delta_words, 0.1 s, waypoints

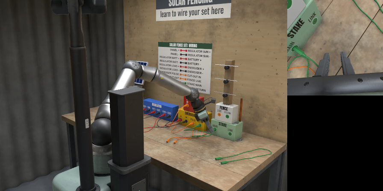R 368 543 1394, 48 87 -6, -13 0 -99, 25. Base. Camera 630, 0 24 97, 100 1 0

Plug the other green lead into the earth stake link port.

R left 2 near 74 tipnear 1 cw 46 tipright 1 B500500500
